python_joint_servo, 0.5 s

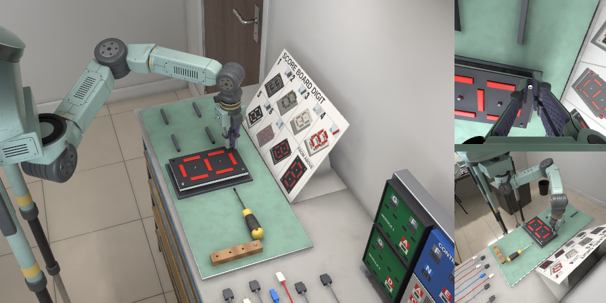R joints -52 109 91 93 71 88 -141, 758 41 66, 0 0 -100, 98 18 0, 8. Torso joints 619. Base. Camera 333 -1082 1115, 26 69 -67, 94 -34 0
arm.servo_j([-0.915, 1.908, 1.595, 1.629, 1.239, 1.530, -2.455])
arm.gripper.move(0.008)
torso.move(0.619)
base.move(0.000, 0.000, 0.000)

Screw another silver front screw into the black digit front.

arm.servo_j([-0.891, 1.807, 1.504, 1.602, 1.335, 1.630, -1.272])
arm.gripper.move(0.000)
